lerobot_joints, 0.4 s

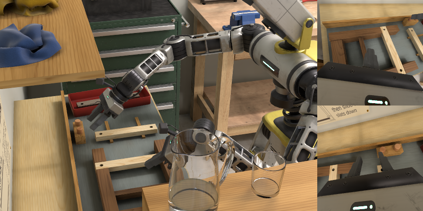R joints 77 29 -81 73 -139 59 57, 688 -169 981, 72 -3 -69, -4 -100 0, 48. L joints 38 26 -24 103 -139 77 3, 578 145 1004, 64 -38 -67, -50 -86 0, 0. Torso joints 437. Base. Camera 921 1231 1910, -28 -81 -52, -95 32 0
{"right_j1.pos": 77.0, "right_j2.pos": 28.5, "right_j3.pos": -80.9, "right_j4.pos": 72.8, "right_j5.pos": -139.0, "right_j6.pos": 59.1, "right_j7.pos": 56.6, "right_grip.pos": 44, "left_j1.pos": 38.5, "left_j2.pos": 26.0, "left_j3.pos": -23.7, "left_j4.pos": 102.7, "left_j5.pos": -138.6, "left_j6.pos": 77.0, "left_j7.pos": 2.6, "left_grip.pos": 0, "t1.pos": 436.6, "forward.pos": 0.0, "left.pos": 0.0, "turn_left.pos": 0.0}

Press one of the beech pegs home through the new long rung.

{"right_j1.pos": 76.2, "right_j2.pos": 29.5, "right_j3.pos": -80.0, "right_j4.pos": 63.5, "right_j5.pos": -135.3, "right_j6.pos": 51.1, "right_j7.pos": 47.6, "right_grip.pos": 41, "left_j1.pos": 38.4, "left_j2.pos": 26.0, "left_j3.pos": -23.7, "left_j4.pos": 102.7, "left_j5.pos": -138.6, "left_j6.pos": 77.0, "left_j7.pos": 2.6, "left_grip.pos": 0, "t1.pos": 436.6, "forward.pos": 0.1, "left.pos": 0.0, "turn_left.pos": 0.0}
